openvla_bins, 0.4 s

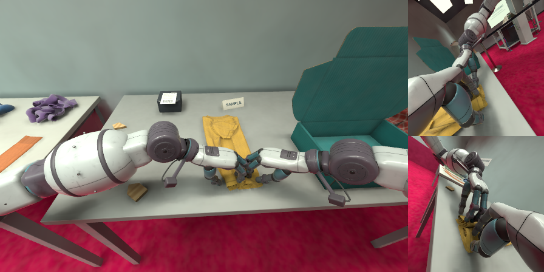R 174 135 541, -29 59 75, -82 -57 13, 14, tips 21 41 153, 30 75 155, 6 76 154. L 80 141 522, 31 67 67, -94 31 13, 45, tips 21 -25 153, 30 -91 155, 5 -91 155. Base. Head -5 42. Camera 490, 0 -74 -67

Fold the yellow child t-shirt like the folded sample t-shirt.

128 129 128 128 128 128 35 128 127 128 128 128 128 128 128 128 130 130 129 128 128 128 82 129 123 127 128 131 127 128 129 127 128 128 128 128 128
